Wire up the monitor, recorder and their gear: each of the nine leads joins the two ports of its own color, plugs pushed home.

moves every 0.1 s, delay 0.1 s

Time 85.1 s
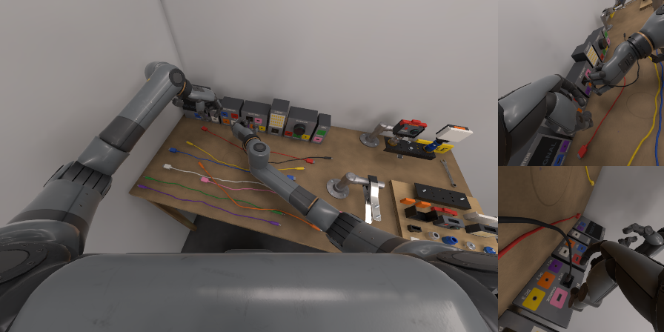C557 R497630385531523592405499532029t518515612i527577610m506544575r487540567e565615268 L463618382507600501415506449000t525468618i525438617m506465576r488467568e404585290 E500558

R511468469497508508500t500510499i500495500 Lt500503502i500498502
R524480477496514513500t500505500i499495500 Lt500504503i500498502
R536494487495518517500 Lt500504503i500498502
R542503492494520519500 Lt499504503i500497502
R543506494494520519500t500501500e495505477 Lt499503502
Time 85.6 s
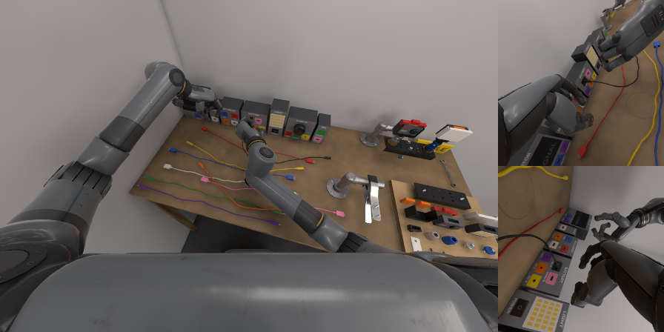C557 R507619371542535584415484550015t517523608i526567609m506544575r487540567e567619256 L463618382507600501414506449006t525472622i525435620m506465576r488467568e404585290 E500558

R543507495495520519500t500502500e502502484 Lt500502501i500497502
R544507495495520519500t500503500e504501488 Li500497501
R543507495494519519500t500501499i500498499e499502487 Li500497501
R543507494494519519500t501505498i500494497m500500498r500500498e501501490 Li500497501
R543507494494520518500t500501499i500498499m500501500r500500499e505500494
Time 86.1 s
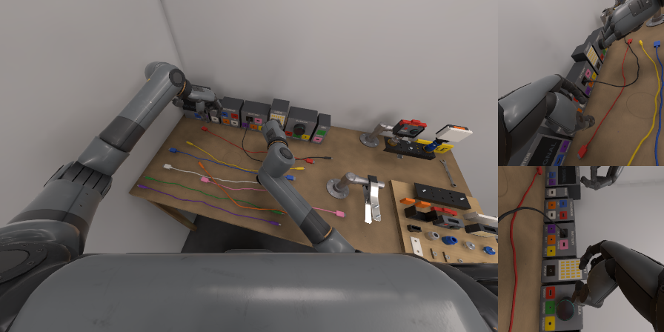C557 R531624366551561560449465578013t517526608i526566609m506544575r487540567e566621246 L463618382507600501414506449011t525476624i526430622m506465576r488467568e404585290 E500558

R544507495494520518500t500501500i500502501m500500501e501500494
R545507495494519519500m500500501r500500501e500500495 Li500498501
R545507495494519519500e506499498
R544507495494519518500e504500500
R545507495494519518500e497501501 Li500499501
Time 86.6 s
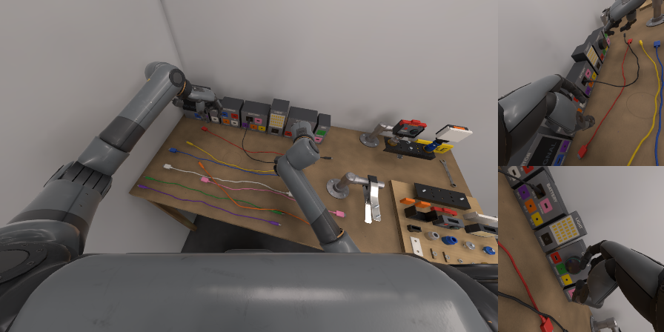C557 R555629362541584535495464593011t517527607i526565609m506544575r487540566e569621243 L463618382507600501414506449013t525476624i526427624m506465576r488467568e404585290 E500558

R545507494494519518500e500500503
R545508494494519518500e508498505
R546509494494519518500e508498507
R545512495495519518500e502499508
R537521495495516515500
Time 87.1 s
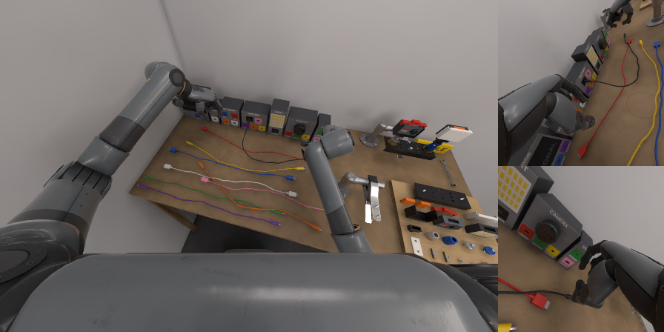C557 R579634358517598514539481590011t517527607i526566609m506544575r487540567e570620245 L463618382507600501415506449014t525476624i526426625m506465576r488467568e404585290 E500558

R526530496496511510500
R514532498498506505500
R506529499500502502500
R502519499
R500508500
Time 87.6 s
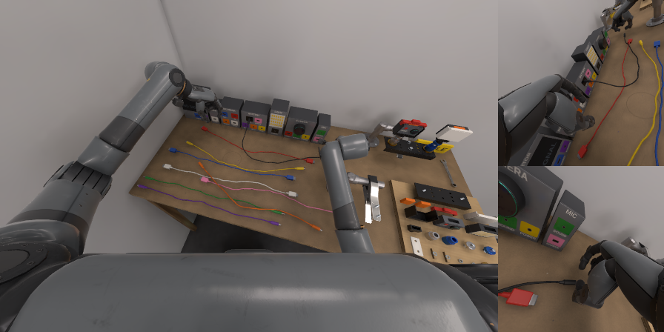C557 R591649356501600506557494582011t517527607i526566609m506544575r487540567e569621245 L463618382507600501415506449014t525476624i526426625m506465576r488467568e404585290 E500558

R500502500
R500500500500500500500
hold
hold
R498504500500502500500e502499499
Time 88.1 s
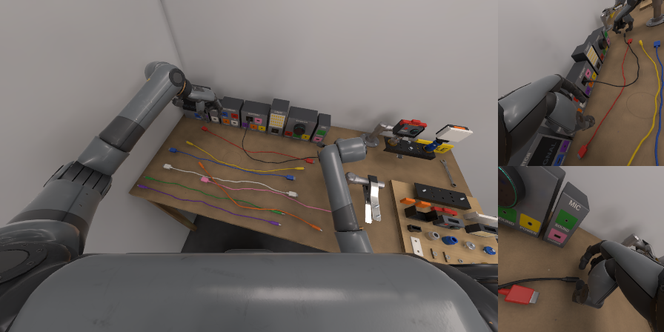C557 R591651356501600506557494582011t517527607i526566609m506544575r487540567e569621244 L463618382507600501415506449014t525476624i526426625m506465576r488467568e404585290 E500558

R497508499500503500500e503499498
R498510499500502500500e505499497
R499510500e507499497
R500506500e505499498
hold
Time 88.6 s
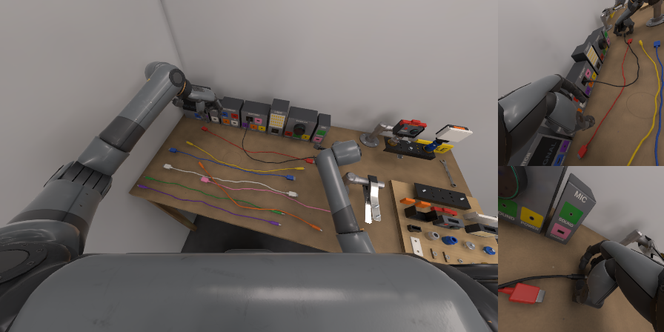C557 R590655356501600506559494580011t517527607i526566609m506544575r487540567e571620244 L463618382507600501414506449014t525476624i526426625m506465576r488467568e404585290 E500558

hold
hold
R500502500
R500505500
R500500500
Rt500499501
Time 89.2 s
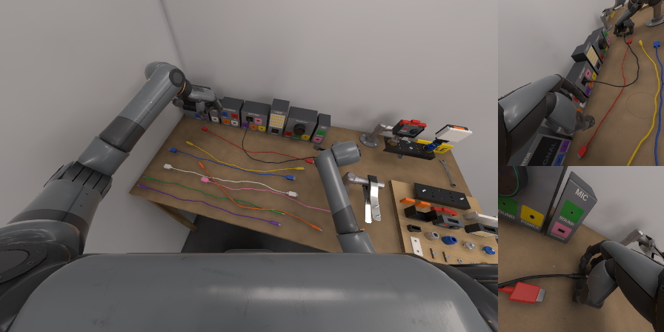C557 R590656356501600507559494580011t517528607i526566609m506544575r487540567e572620244 L463618382507600501414506449014t525476624i526426625m506465576r488467568e405585291 E500558

hold
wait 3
Rt500500501i500499500
Rt500505500i500495500
hold
Ri500495500
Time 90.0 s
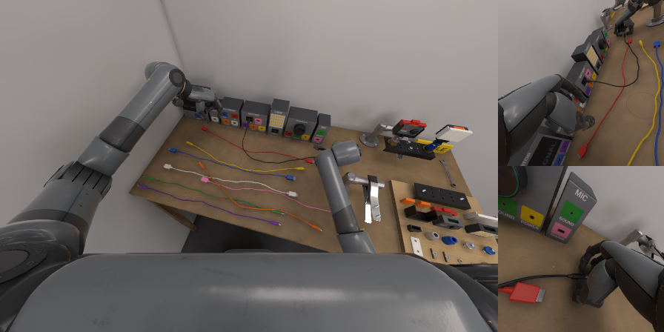C557 R590656356501600506559494580008t517529608i525563609m506544575r487540567e571620244 L463618382507600501414506449014t525476624i526426625m506465576r488467568e404585290 E500558

Ri500495500
Ri500495500
Rt500501500i500495500
Rt500503500i500495500
Rt500499500i500499499
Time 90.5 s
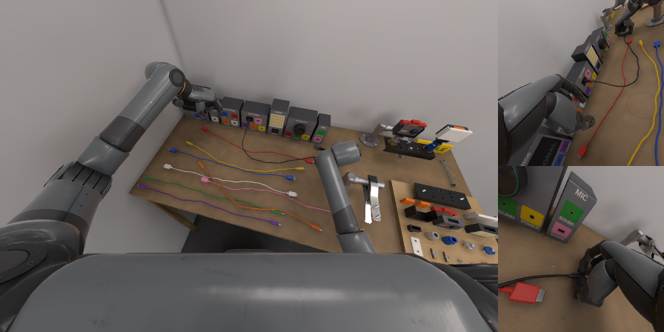C557 R590656356501600506559494580001t517532607i525556609m506544575r487540567e571620244 L463618382507600501414506449014t525476624i526426625m506465576r488467568e404585290 E500558

R500501500t500502499i500498498m500500498r500500498
R500502500t501503498i500497497m500500497r500500497
Rt501504498i500496498m500500497
Rt501504499m500500497r500500497
Ri500497499m500500497r500500497
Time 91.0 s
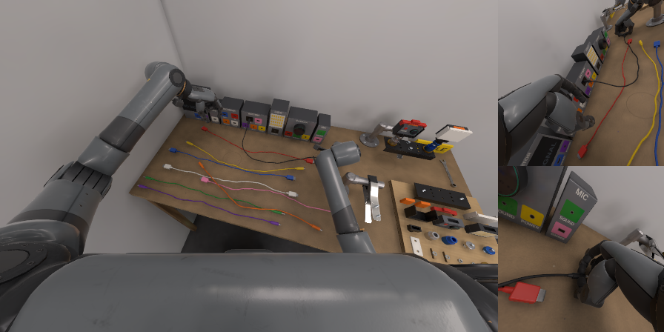C557 R590656356501600506559494580000t517533607i525555608m506544572r487540564e571620244 L463618382507600501414506449014t525476624i526426625m506465576r488467568e404585290 E500558

R500502500m500500497
Rm500500497r500500497
Rm500500497
hold
Rm500500498r500501499
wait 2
R501494500t501504499i500496498r500501499 L504500498502501500500
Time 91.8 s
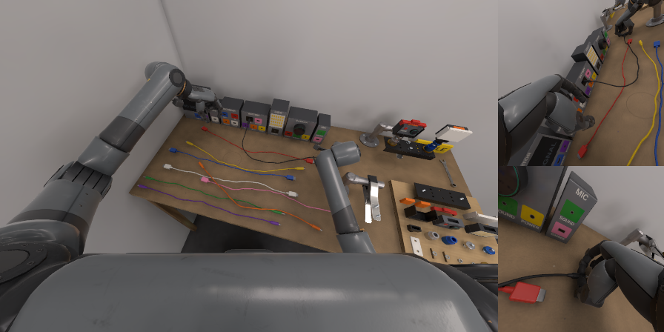C557 R590656356501600507559494580000t517533607i525555608m506544566r487541559e571620244 L463618382507600501415506449014t525476624i526426625m506465576r488467568e404585290 E500558

R500484500t501508497i499493496 L508501494505502501500
R500468500t501511495i499490494m500501499r500501499 L514502488509504502500
R500455499r500501499 L519503483512507503500
R499446499i499489494m500501498r500501499 L525504478516509503500
R495445500500498500500t503510496 L529505476519510503500
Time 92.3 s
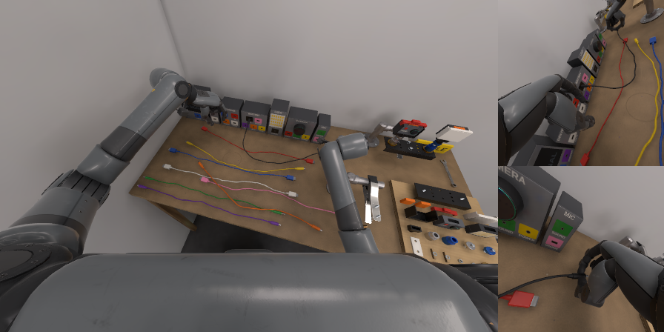C557 R590643356501600507559494580000t516535606i525555608m506545565r487542558e572620246 L468618378505599513411510455014t525476624i526426625m506465576r488467568e402589286 E500558

R481453501500490500500r500500499 L531505475520510503500
R466464500500481499500 L531505474520510503500
R455475500499475499500 L531505474520510504500
R451484500499473500500e505497506 L531505474519510504500
R450492502500472501500 L531506475519511503500
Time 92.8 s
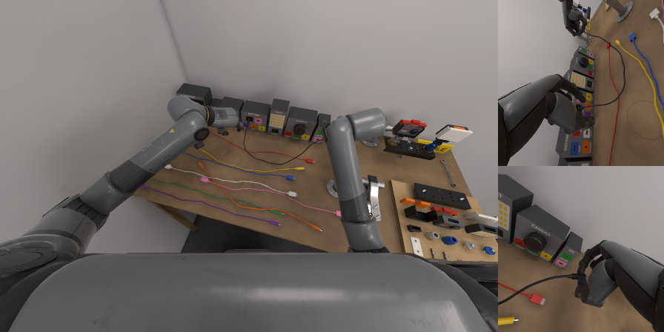C557 R577620356500600507537494593000t516535607i525554609m506545564r486543557e574618252 L485620365504587548404517478014t525476624i526426625m506465576r488467568e401598274 E500558

R451498504500472501500 L531506476520511503500
R453504507500472500500 L530507478520510503500
R454509510500471500500 L529508482520510503500
R455517512500471501500 L528510487520510504500
R457523514500472501500 L528512493520510504500
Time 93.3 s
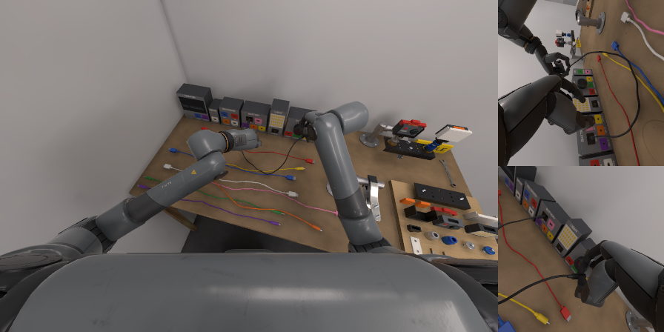C557 R550620359498600506485494599000t516535607i525554609m506545564r486543557e576617257 L502622353512564576401515503014t525476624i526426625m506465576r488467568e405606264 E500558

R459526516500473501500 L526515499519510503500
R460527516500473501500 L523516504517510503500
R466524514500477501500 L518514507514508503500
R474519511500483500500 L513511509511505502500
R484511506500490500500 L507507506506503501500
